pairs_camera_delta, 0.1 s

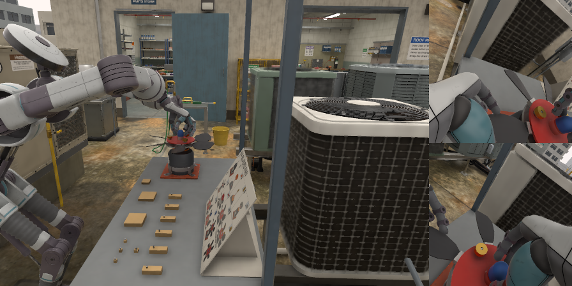R -182 -59 1479, -1 95 30, 100 -1 7, 35, tips 21 30 153, 34 86 155, 9 85 153. L -183 -64 1644, -22 71 -67, -93 -37 -9, 45, tips 22 -13 153, 21 -101 155, 8 -56 79. Base. Camera 637, 2 -95 -31

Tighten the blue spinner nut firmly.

R: position x=-1 y=+0 z=-1 rotation rx=+0.9 ry=-24.9 rz=-7.6 grip=+1 thumb thumb_x=+0 thumb_y=+0 thumb_z=+0 index index_x=+0 index_y=+1 index_z=+0 middle middle_x=+0 middle_y=+1 middle_z=+1 | L: position x=+0 y=+1 z=+0 rotation rx=+0.0 ry=+0.2 rz=+0.0 grip=-15 thumb thumb_x=-1 thumb_y=-10 thumb_z=+0 index index_x=+1 index_y=+9 index_z=+0 middle middle_x=+0 middle_y=+1 middle_z=+1 | base forward=+0 left=+0 turn_left=+0.0
